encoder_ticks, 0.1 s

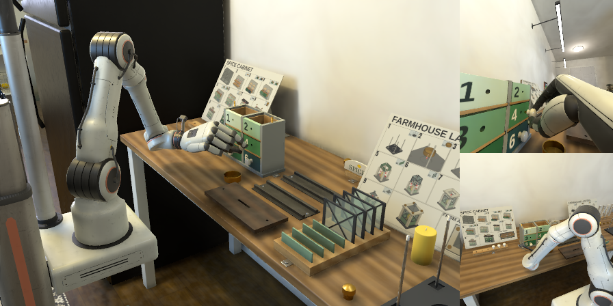R joints -40 22 131 -127 114 147, 569 52 101, 76 -45 -47, 1 -71 70, 5, tips 22 49 176, 22 87 178, 10 64 89, -14 61 79, -31 60 72. Torso joints 363. Base. Camera -218 -1162 694, 48 78 -39, 85 -53 -2
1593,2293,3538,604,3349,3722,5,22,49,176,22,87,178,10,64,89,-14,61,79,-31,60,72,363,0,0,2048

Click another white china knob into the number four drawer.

1596,2298,3530,603,3349,3716,0,24,64,171,24,72,174,9,64,89,-15,61,79,-31,60,72,363,0,0,2048
